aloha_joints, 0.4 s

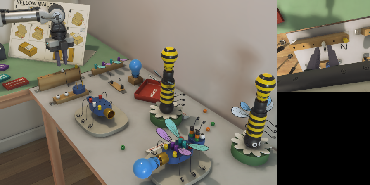R joints -86 89 91 107 -87 -91 68, 650 269 869, 0 4 -100, 100 1 0, 21. Torso joints 622. Base. Camera 134 -984 1493, 52 69 -51, 80 -60 0
[-1.497, 1.554, 1.582, 1.862, -1.517, -1.580, 1.192, 0.19, 0.622, 0.000, 0.000, 0.000]

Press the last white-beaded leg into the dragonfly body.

[-1.499, 1.543, 1.597, 1.851, -1.499, -1.569, 1.239, 0.19, 0.622, 0.000, 0.000, 0.000]
